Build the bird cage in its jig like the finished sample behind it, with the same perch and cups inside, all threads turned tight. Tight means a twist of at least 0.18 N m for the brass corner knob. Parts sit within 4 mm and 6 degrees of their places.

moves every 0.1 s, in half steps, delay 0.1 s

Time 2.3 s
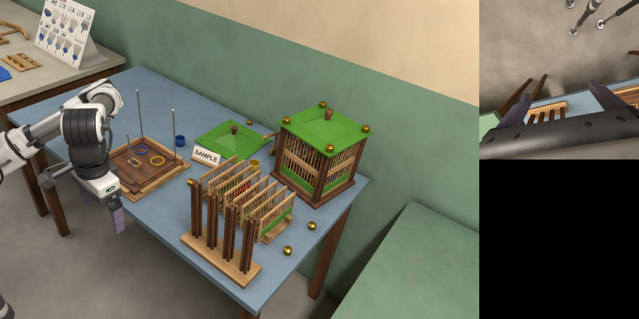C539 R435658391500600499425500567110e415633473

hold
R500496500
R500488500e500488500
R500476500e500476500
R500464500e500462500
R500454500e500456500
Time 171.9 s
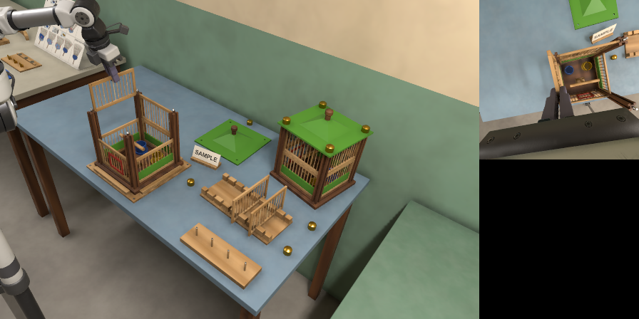C539 R410646525517597519578499437005e312609506

R500564500501500498500
R500570500
R500568500
R500560500e497538501
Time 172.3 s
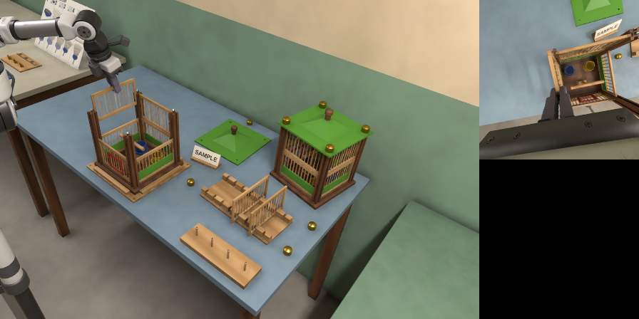C539 R410659524518596520578499437005e310616506

R500548500
R500540500
R497528501
R498518499
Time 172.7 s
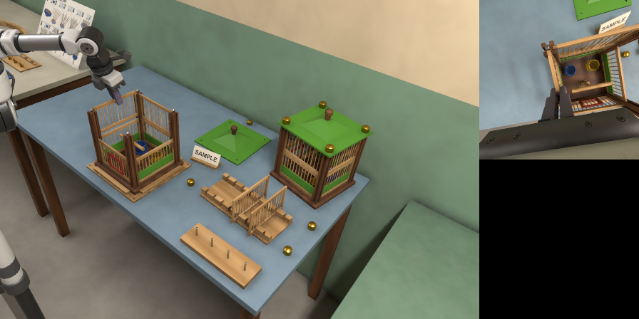C539 R410669525518596520578499437005e310621506

R500508500
hold
hold
R500502500500500500515
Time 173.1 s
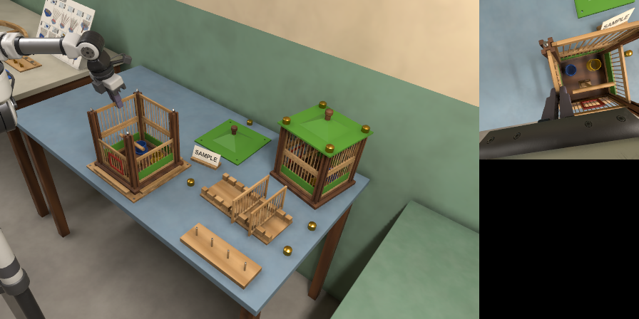C539 R410670525517596520578499437005e310621506

hold
hold
hold
hold
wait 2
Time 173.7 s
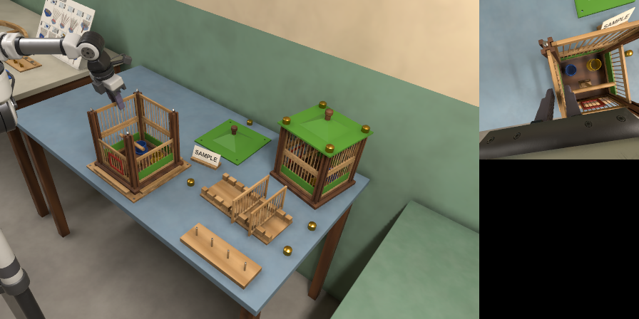C539 R410670524517597520578499437020e310622506

hold
R500472500
R505444498
R534436483
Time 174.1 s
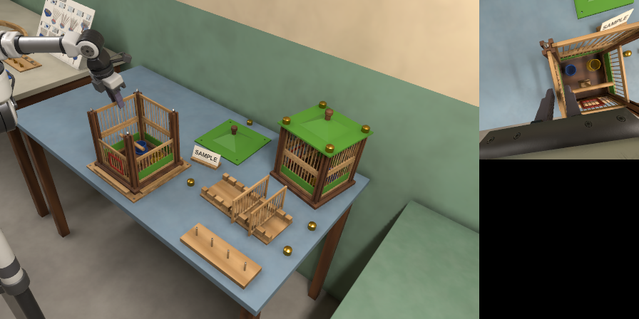C539 R410665524518596520578499437020e310619507

R567450463500500500504
R594474448
R604494443500502500500
R607506442
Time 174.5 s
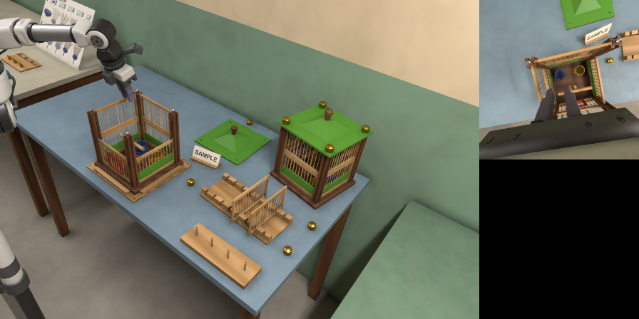C539 R427659515517597520577499437024e327612515

R607508442
R605506441
R605506441500502500500
R607506442e629496514
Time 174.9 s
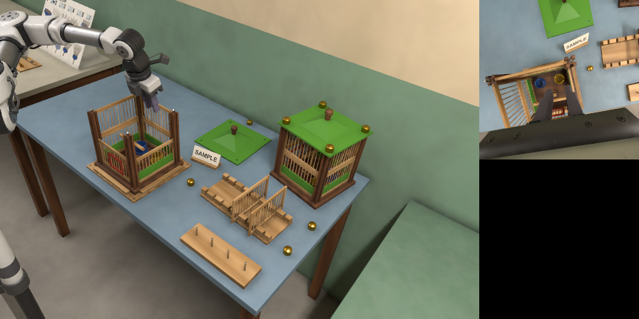C539 R448660504517597519577499436024e352608522

R607506442
R606508439501502498500
R605506441
R607506442
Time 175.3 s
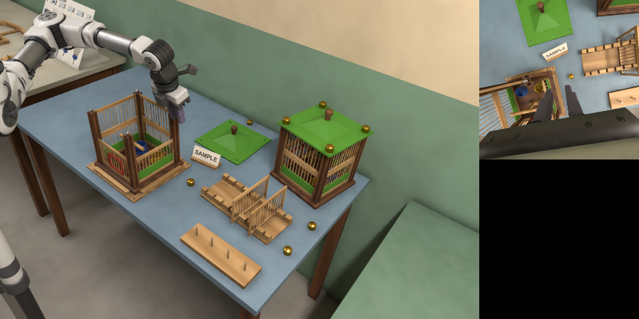C539 R469662492517597519576499435024e378607521

R607506442498502499500
R607506442
R605506441500504500500
R605508441
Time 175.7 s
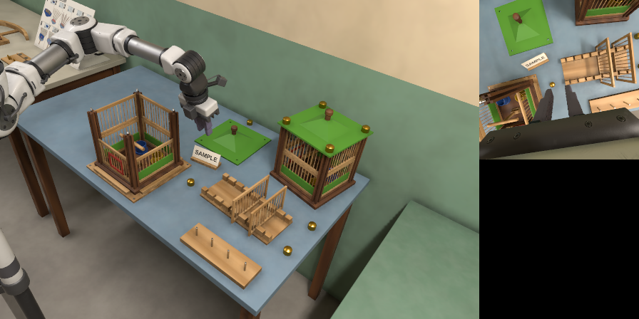C539 R490663480517597518575499434024e401608514

R605514441
R604522443
R601536446501502498500
R591556451
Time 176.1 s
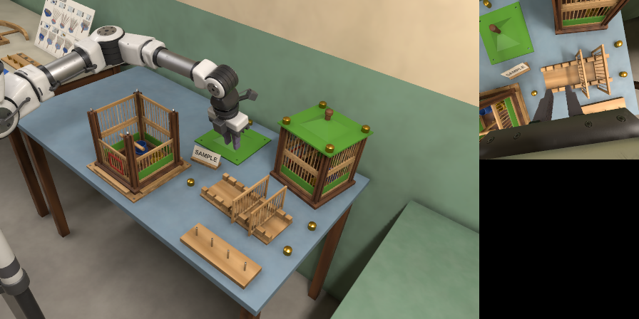C539 R511667468517597519575500434024e421610501

R577574458
R557586472
R537588482
R517574494498502499500
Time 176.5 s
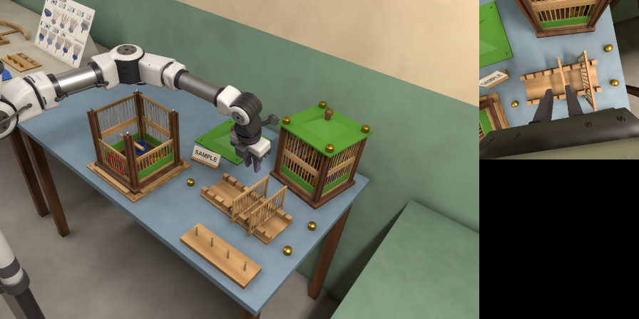C539 R523683461517597519575500433024e432619491

R507552498
R501528503
hold
R500500500
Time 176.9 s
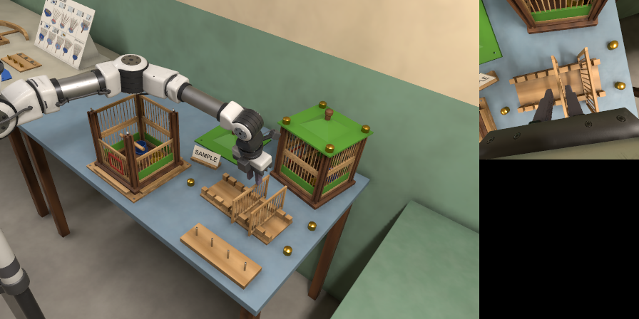C539 R524690461517597518574499433024e433623491

hold
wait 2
R500516500
R500532500502500501500
R498544499
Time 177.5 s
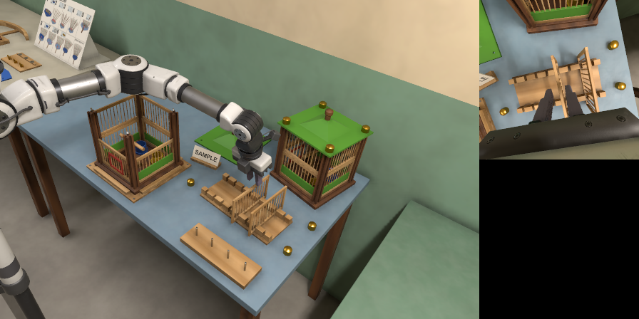C539 R524693461517597518574499433024e433624490

R500542500
R500534500
R500524500
R499514497
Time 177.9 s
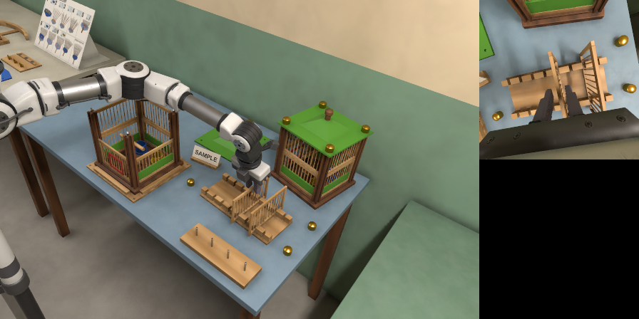C539 R524700461517597519574500433024e434627490

hold
R500500500
R500500500500500500476
hold
R500500500
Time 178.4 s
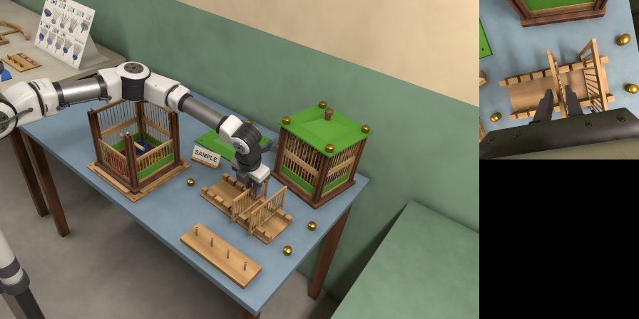C539 R524701461517597519574500433024e434628490

hold
hold
hold
hold
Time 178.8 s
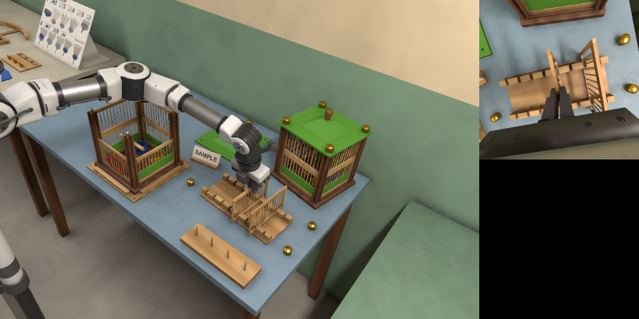C539 R524701461517597519574500433005e434628490

hold
R500472500
R500444500
R500410500
R498396499
R494388504e488450510
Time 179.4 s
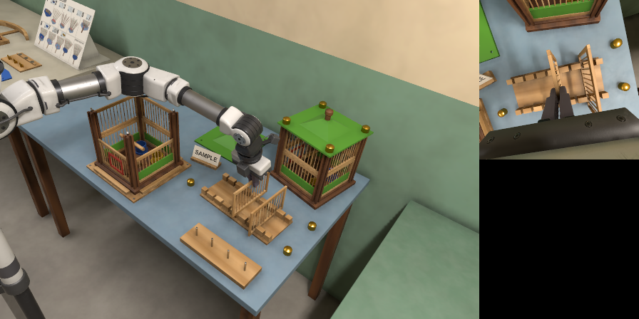C539 R524688461518597519574499433005e433620491

R482394508
R454412521500498500500
R427430530
R407446542500498500500
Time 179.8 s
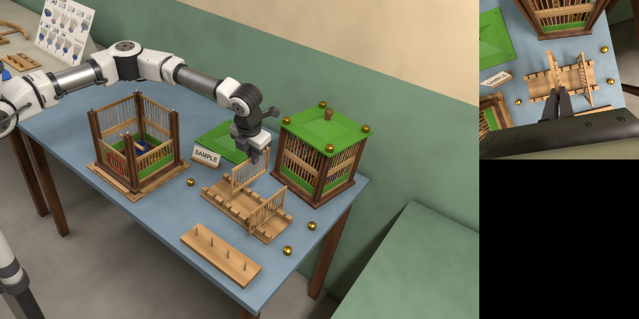C539 R518669464518597519574499433005e426611497

R403452543
R400456544499498502500
R401458542499496502500
R401456542
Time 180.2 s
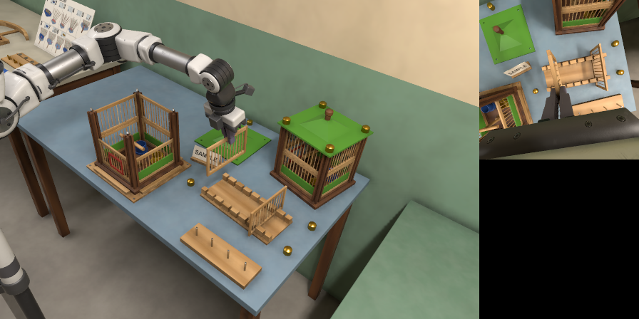C539 R499659472518597519575499434005e409605509

R401456542
R403456543500498500500e403486538
R402458545
R400458544499496502500
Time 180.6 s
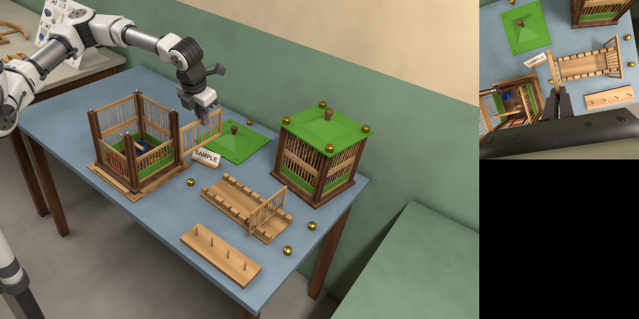C539 R479650480518596519576499435005e389601517

R400456544
R401456542
R404458541500498500500
R411466539
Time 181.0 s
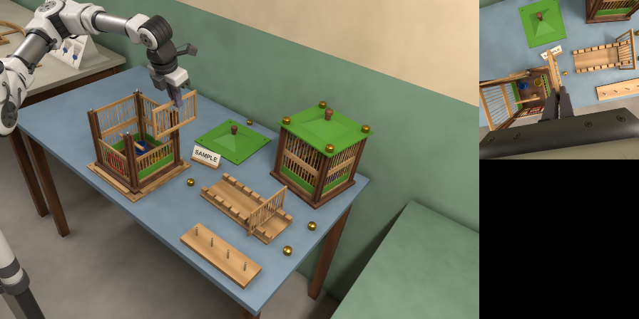C539 R460641489518596520577499436005e368599520

R421478535e414510502
R443498526e437518502
R464512516e463518501
R485514507
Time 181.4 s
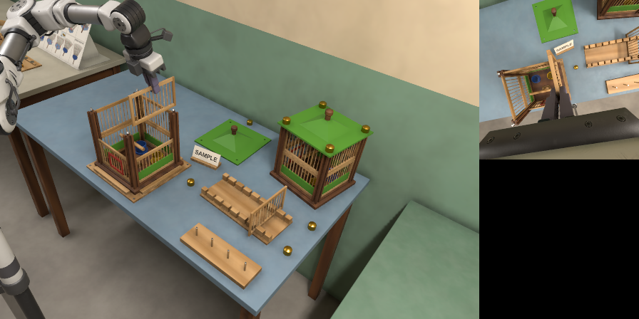C539 R446638495518596520577499437005e354601521

hold
hold
hold
hold
R502514501497498501500
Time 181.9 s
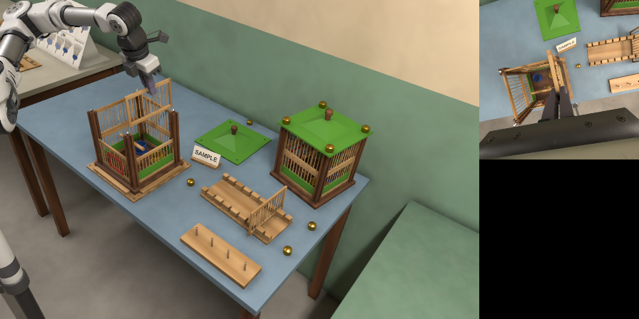C539 R445639496518596520577499437005e354602521

R502528501
R500530500
R500524500
R500516500
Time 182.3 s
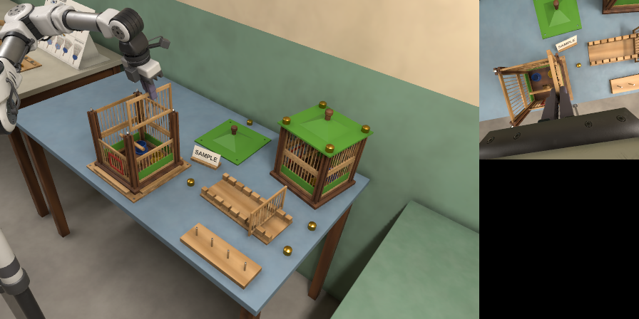C539 R445644496517597519578499437005e354604521

R500512500
R500510500
R500510500
hold
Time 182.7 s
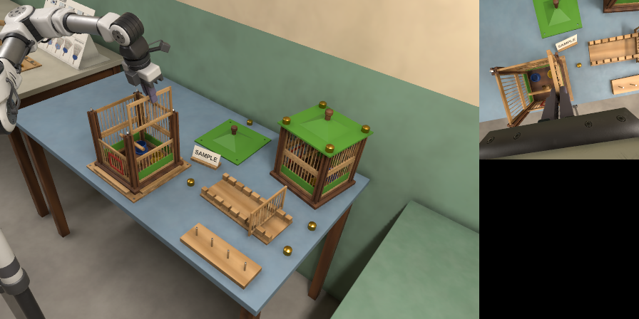C539 R445646496517597519578499437005e354605521

hold
R500500500
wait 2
R500522500
R498544499
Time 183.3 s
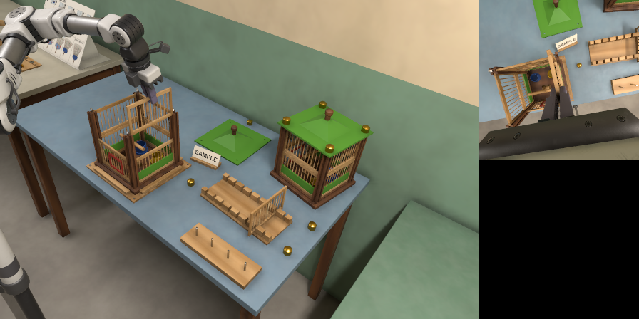C539 R445648496517597519578499437005e354606522

R498564499
R500570500500502500500
R500568500
R500560500
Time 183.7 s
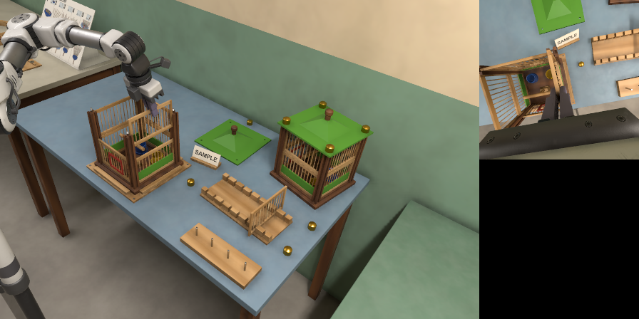C539 R445661496517597519577499437005e353612522

R500548500503500499500
R500540500
R500528500
R498518499
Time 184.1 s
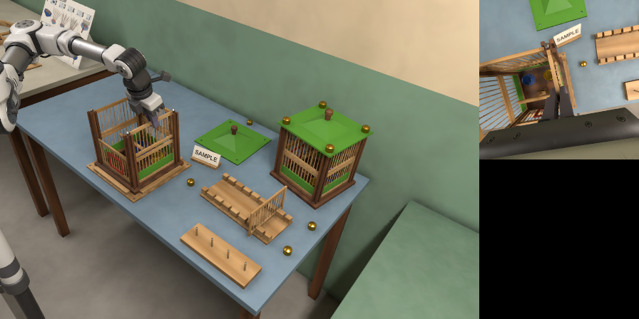C539 R445670496517597520577499437005e353616523

R500508500
hold
hold
R500502500500500500515
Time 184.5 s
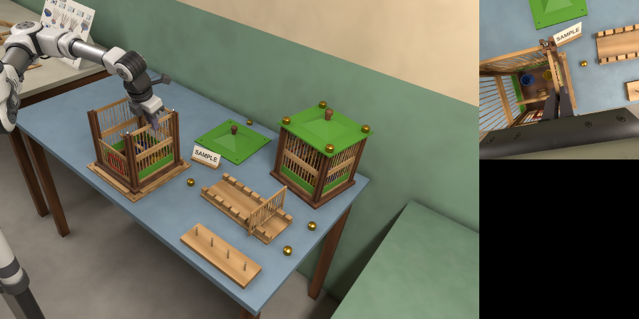C539 R445670496517597520577499437005e353616523

hold
hold
hold
hold
hold
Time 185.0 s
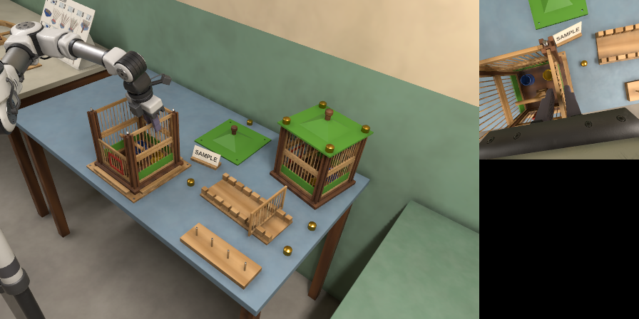C539 R445671496517597520577499437020e353616523

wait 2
R500472500
R506446496
R535444481e549476501
R571466464500502500504
